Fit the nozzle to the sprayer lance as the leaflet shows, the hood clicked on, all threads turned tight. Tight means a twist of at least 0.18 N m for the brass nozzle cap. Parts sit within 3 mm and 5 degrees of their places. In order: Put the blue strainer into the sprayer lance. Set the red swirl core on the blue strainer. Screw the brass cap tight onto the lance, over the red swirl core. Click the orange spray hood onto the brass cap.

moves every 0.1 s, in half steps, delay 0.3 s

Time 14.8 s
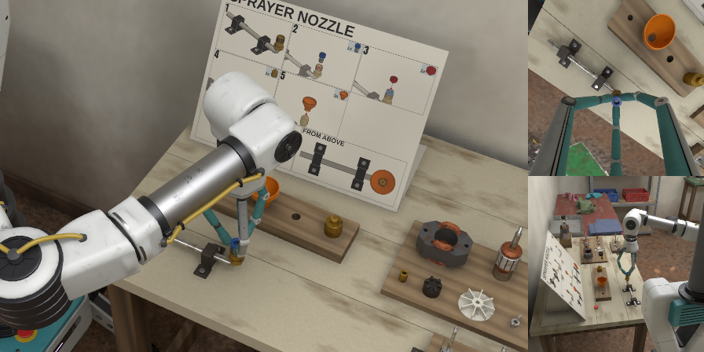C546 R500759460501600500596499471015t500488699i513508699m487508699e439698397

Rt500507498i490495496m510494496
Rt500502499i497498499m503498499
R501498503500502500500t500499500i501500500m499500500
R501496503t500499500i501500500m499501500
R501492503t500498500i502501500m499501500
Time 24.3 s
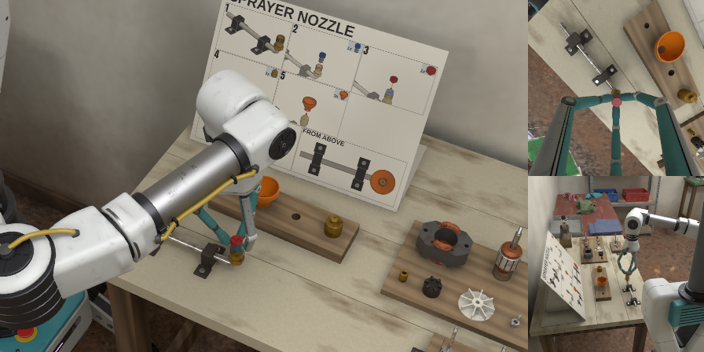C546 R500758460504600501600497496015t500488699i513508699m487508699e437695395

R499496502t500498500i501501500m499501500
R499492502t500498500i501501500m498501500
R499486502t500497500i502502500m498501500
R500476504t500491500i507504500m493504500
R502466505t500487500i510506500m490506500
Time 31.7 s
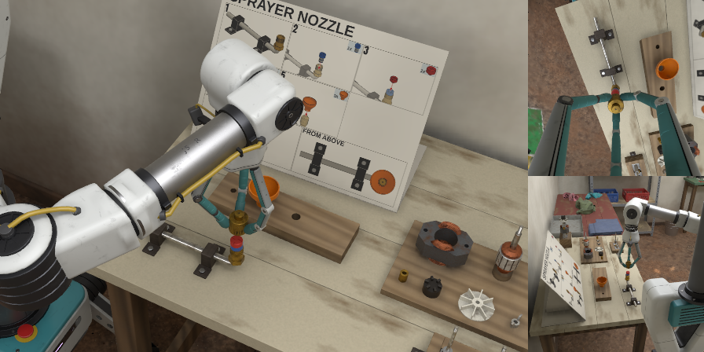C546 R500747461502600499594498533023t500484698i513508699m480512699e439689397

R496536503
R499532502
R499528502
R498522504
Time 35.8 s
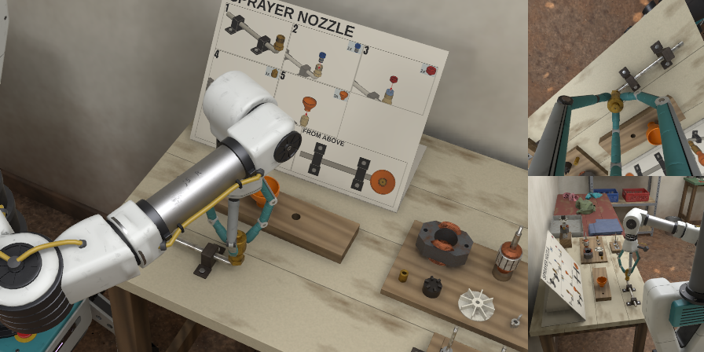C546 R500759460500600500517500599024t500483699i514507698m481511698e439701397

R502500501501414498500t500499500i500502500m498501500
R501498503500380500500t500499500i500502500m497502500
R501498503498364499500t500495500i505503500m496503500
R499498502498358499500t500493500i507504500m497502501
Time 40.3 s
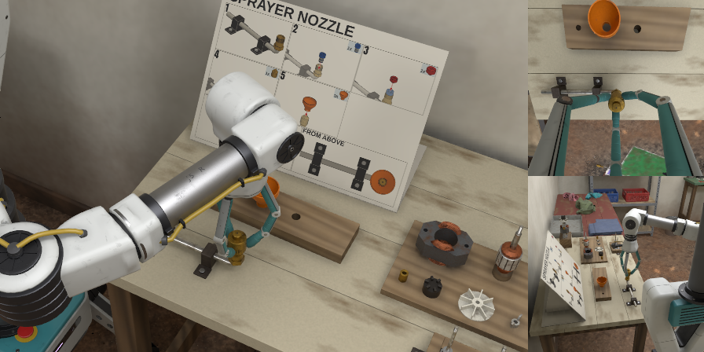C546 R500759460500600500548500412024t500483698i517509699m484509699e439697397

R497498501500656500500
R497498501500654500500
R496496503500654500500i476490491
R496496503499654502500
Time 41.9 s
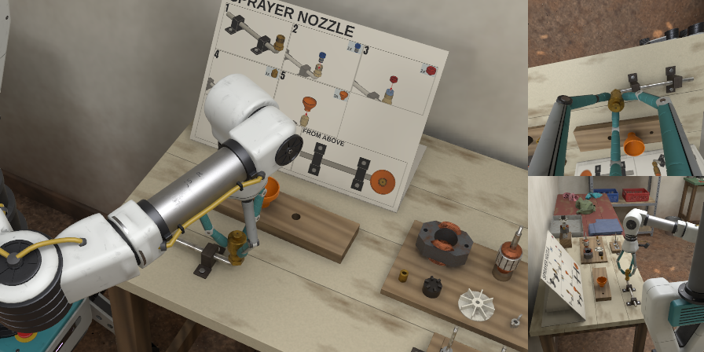C546 R501760460501600501469500595024t500482699i515510699m483509699e438700397

R498496504500538500500t500499500i500501500m499500500
R498496504500466500500t500499500i501501500m499500500
R498498504500412500500t500498500i501501500m499500500
R498498504500378500500t500498500i501501500m499501500
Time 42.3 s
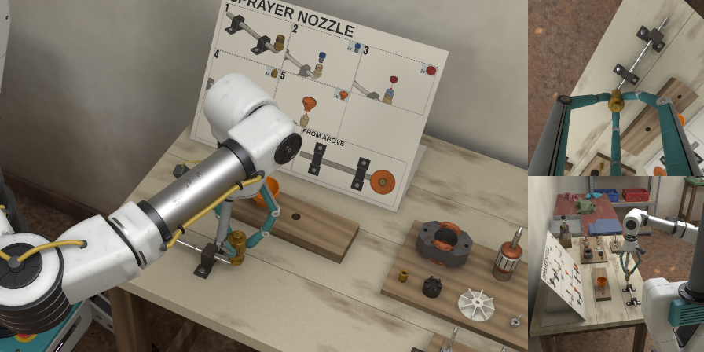C546 R500760460501600500543500590025t500482699i516510699m483509699e439701397

R499498502500364500500t500494500i505503500m495503500
R501498503500358500500t500494500m496503500
R501498503498356499500t500496501i504502500
R499498502498356499500i502500500
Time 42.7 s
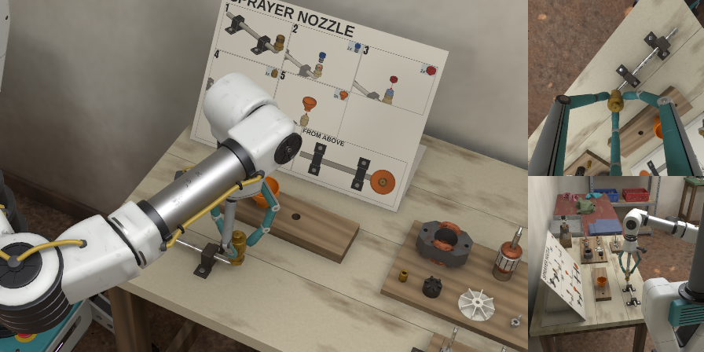C546 R500760460501600500514499599030t500479699i518511700m481510700e439701397

R499498502498356499500
R499498502500356500500
R499498502500354500500
R498498504500354500500
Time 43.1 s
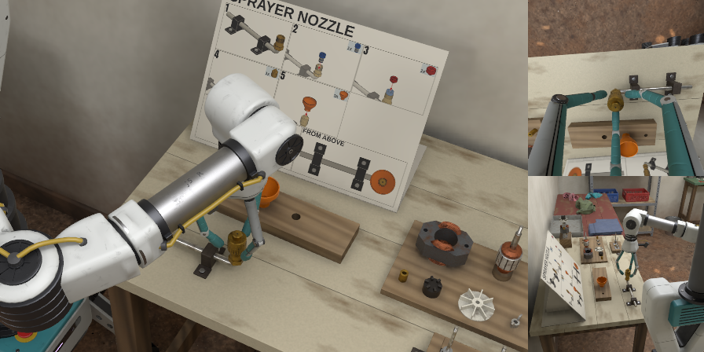C546 R500760460500600501442500581041t500473700i523514700m477513700e439700397

R498498504500354500500
R499498502500356500500
R501498503500356500500
R501498503501356498500
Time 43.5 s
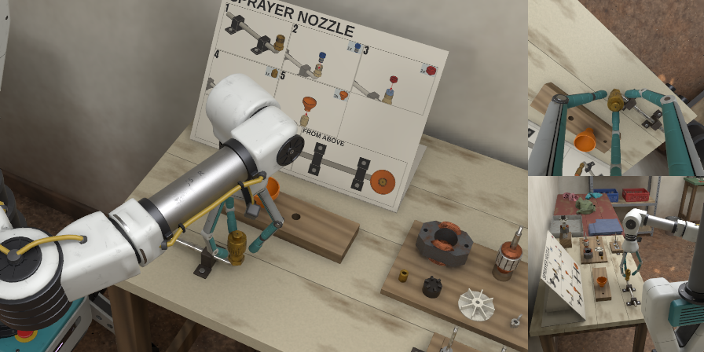C546 R500760460500600501401500516041t500473700i523513700m477513700e439699397

R500498504501354498500
R498498504501354498500
R498496504500354500500
R499496502498356499500
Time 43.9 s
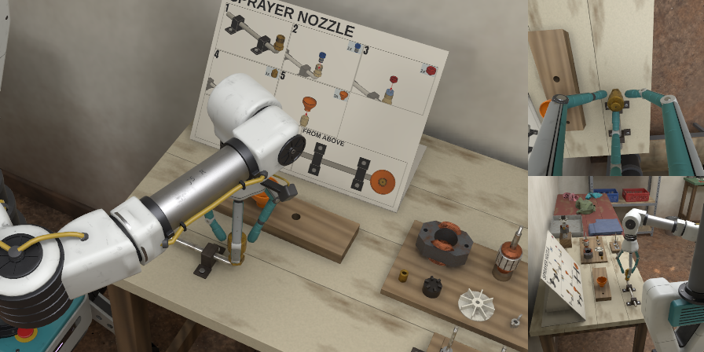C546 R500760460499600500418499443041t500473700i523513700m477513700e439698397

R499498502498356499500
R499498502500356500500
R499498502500356500500
R499498502500356500500
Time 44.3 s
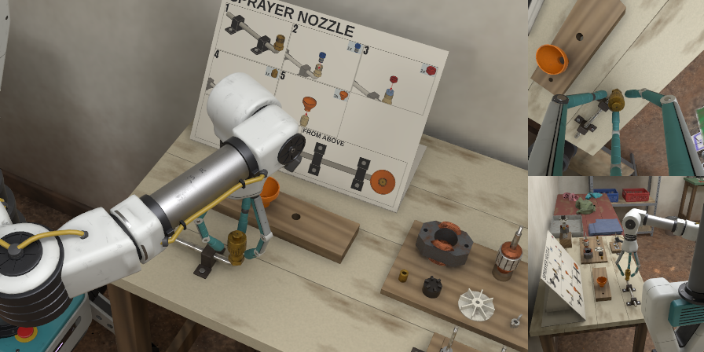C546 R500760460499600500483500402041t500473700i523513700m477513700e439697397

R498498504500354500500
R498498504500354500500
R498498504500358500500t500504500i497499500m503499500
R499498502500376500500t500506500i495497500m505498500
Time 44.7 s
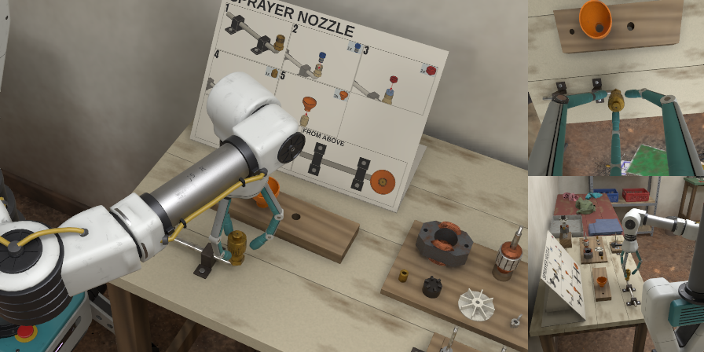C546 R501760460500600500556500417041t500473700i523513700m477513700e439696397

R499498502500400500500t500506500
R499498502500436500500t500506500i495497500m505497500
Rt500506500i495497500m504497500
R499498502500486500500t500501500i495497500m501500500
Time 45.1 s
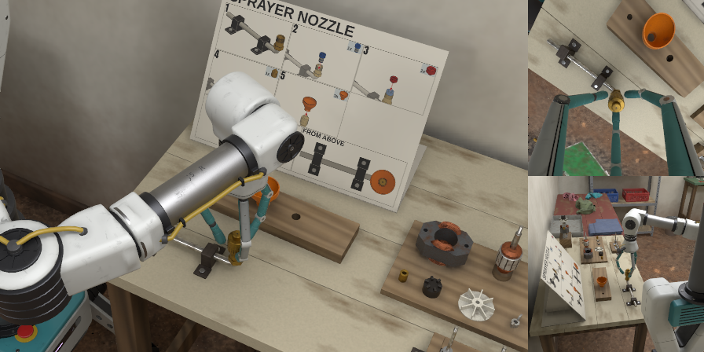C546 R500760460500600500598500479035t500477700i521512700m479512700e439695397

Rt500505498i495497498m506497498
Rt500511496i487492495m515493495
Rt500513495i486491494m517492494
R499498502498508499500i486491494
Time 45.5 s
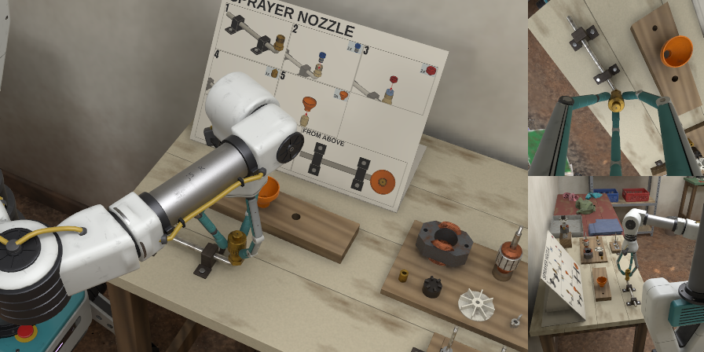C546 R500759460500600500600500506027t500481700i517510700m482510700e439695397

R499498502498546499500t500512496
R500498504500590500500
R500496504500624500500i484492495m514491495
R500496504500642500500
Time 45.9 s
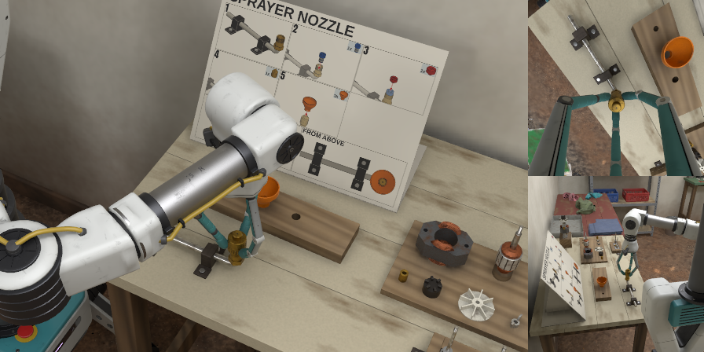C546 R500760460500600500600500507025t500483699i516510700m483509699e439695397

R501498503500650500500
R499498502500652500500
R499498502500654500500
R499498502500654500500t500511497i483494494
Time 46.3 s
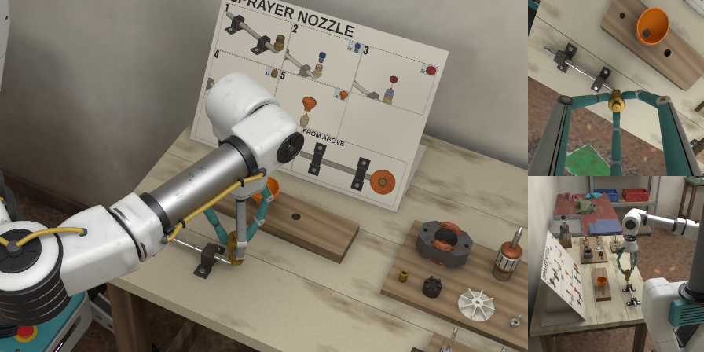C546 R500760460500600500588500453024t500483699i517509699m484510699e439696397

R499498502500654500500
R499498502500654500500e497500496
R497498501500654500500
R497496501499654502500
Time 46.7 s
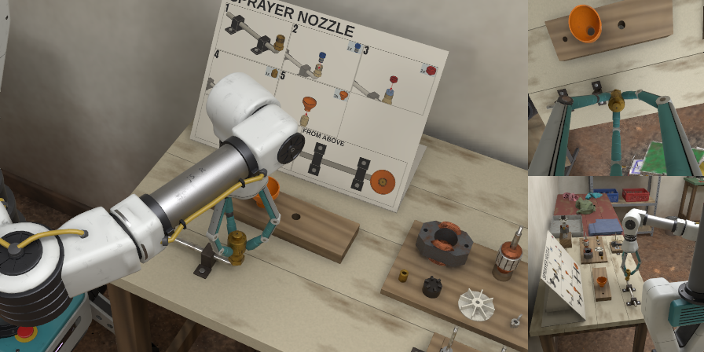C546 R500760460500600500526500403024t500483699i517509699m484510699e439697397

R497498501499654502500
R497498501499654502500t500513496i481492493m515490494
R496498503500654500500t500515495i480491492m518489493
R496498503500654500500t500517495i478490492m520488492
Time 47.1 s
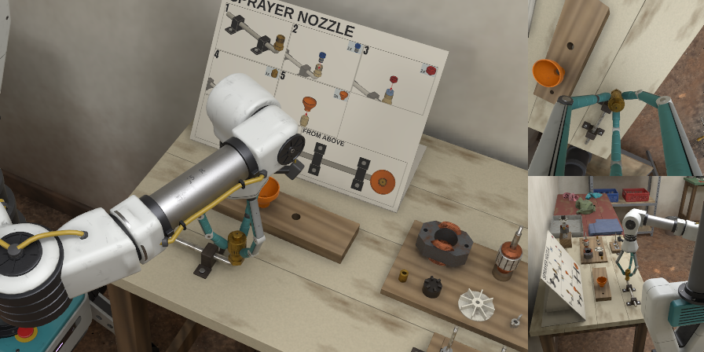C546 R501760460500600500447500416025t500482699i517509699m484510699e439697397

R496498503500654500500
R496496503500654500500
R496498503500654500500i478491492
R495498504500654500500
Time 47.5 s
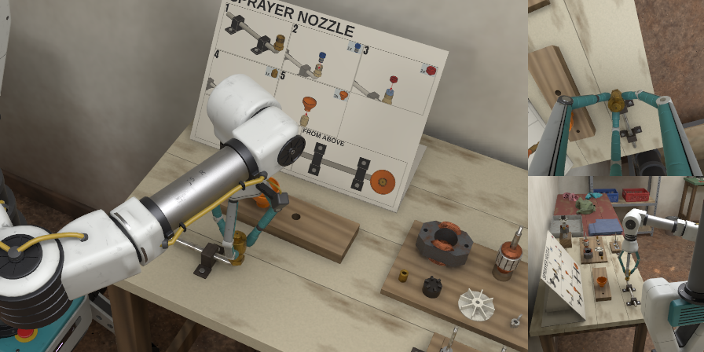C546 R501760460500600501402500482024t500482699i516509699m484509699e439698397

R497498505500654500500
R497498505500654500500
R497496505502654501500
R497496505502652501500
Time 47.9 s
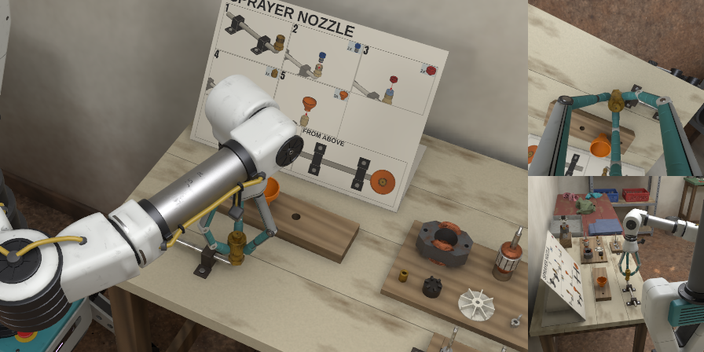C546 R501760460501600501420500561024t500482699i516509699m483509699e438699396

R498498504502652501500
R497498505500644500500t500512496i484492494m516491494
Rt500504499i494497498m506497498
R500496504500536500500t500499500i501500500m499500500
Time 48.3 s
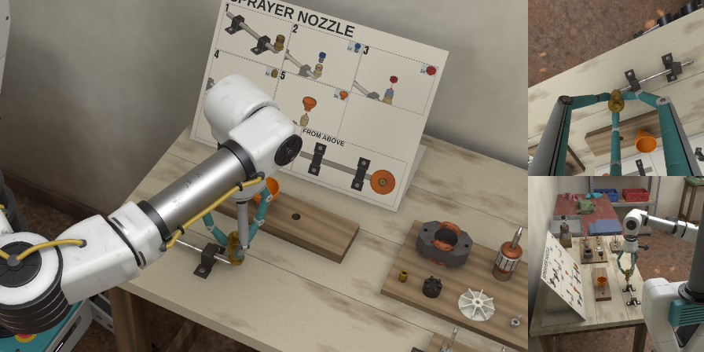C546 R501760460501600500491500600024t500483699i516509699m483509699e438700396

R500496504500466500500t500499500i501501500m499500500
R500498504500412500500t500498500i501501500m499501500
R498498504500380500500t500498500i502501500m499501500
R499498502500364500500t500495500i505503500m496503500
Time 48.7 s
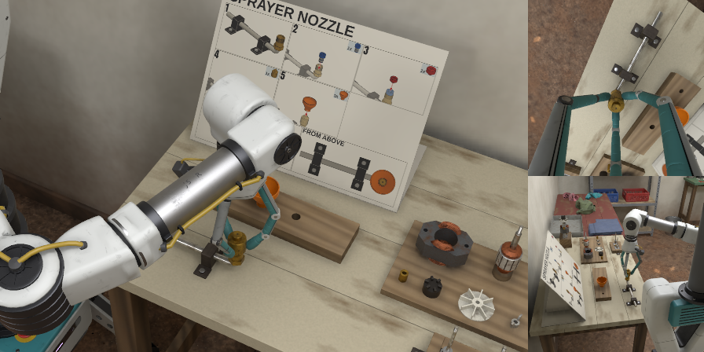C546 R500760460501600500547500588026t500481699i517509699m482510699e439702397

R499498502500358500500t500494500i505503500
R499498502498356499500m497502500
R499498502498356499500t500498500
R499498502498356499500
